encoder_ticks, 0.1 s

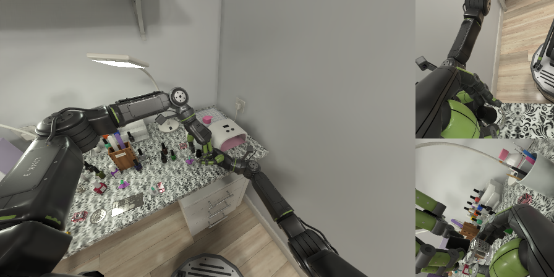R joints 29 10 -34 72 116 -52 10, 479 87 869, -44 88 17, 88 46 -11, 30, tips 16 21 125, 24 66 125, 7 66 125, -10 43 56, -22 42 51. L joints 90 32 -90 79 123 -80 -69, 470 93 910, -5 7 -100, 41 91 4, 33, tips 14 -23 124, 24 -71 125, 7 -71 125, -10 -41 66, -22 -39 59. Torso joints 355. Base. Head 7 42. Camera 106 11 1329, 73 9 -68, 12 -99 0
2374,2158,1665,2865,3373,1457,2160,30,16,21,125,24,66,125,7,66,125,-10,43,56,-22,42,51,3071,2412,1020,2951,3452,1141,1267,33,14,-23,124,24,-71,125,7,-71,125,-10,-41,66,-22,-39,59,355,0,0,2048,2126,2530

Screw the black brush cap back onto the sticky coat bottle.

2305,2171,1668,2959,3345,1587,2175,15,20,60,110,21,47,119,6,49,117,-10,43,56,-21,41,52,3083,2483,998,3063,3399,1291,1458,33,15,-23,124,24,-71,125,7,-71,125,-10,-41,65,-21,-39,59,356,0,0,2048,2125,2529
